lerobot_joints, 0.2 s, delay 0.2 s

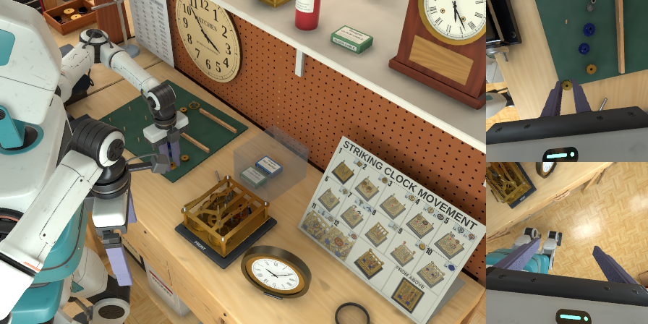R joints 158 55 -114 109 -43 110 -125, 301 -265 412, 0 0 -100, 0 -100 0, 128. L joints 71 74 -83 126 -101 84 -1, 345 310 54, 0 0 -100, 81 59 0, 23. Torso joints 355. Base. Camera 465 -866 1199, 6 71 -70, 100 -10 -1
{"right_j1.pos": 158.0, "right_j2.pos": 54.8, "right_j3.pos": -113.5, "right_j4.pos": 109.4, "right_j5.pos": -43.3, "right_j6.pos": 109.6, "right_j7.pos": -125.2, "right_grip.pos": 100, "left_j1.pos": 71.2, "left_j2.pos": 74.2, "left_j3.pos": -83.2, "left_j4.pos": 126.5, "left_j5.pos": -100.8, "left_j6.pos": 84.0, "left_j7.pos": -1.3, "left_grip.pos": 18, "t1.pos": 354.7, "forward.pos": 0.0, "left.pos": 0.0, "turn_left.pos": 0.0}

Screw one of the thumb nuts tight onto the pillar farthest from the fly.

{"right_j1.pos": 158.0, "right_j2.pos": 54.9, "right_j3.pos": -113.5, "right_j4.pos": 109.4, "right_j5.pos": -43.4, "right_j6.pos": 109.7, "right_j7.pos": -125.2, "right_grip.pos": 100, "left_j1.pos": 77.3, "left_j2.pos": 61.2, "left_j3.pos": -77.3, "left_j4.pos": 124.1, "left_j5.pos": -94.1, "left_j6.pos": 94.7, "left_j7.pos": 34.9, "left_grip.pos": 11, "t1.pos": 354.7, "forward.pos": -0.1, "left.pos": 0.0, "turn_left.pos": 0.0}
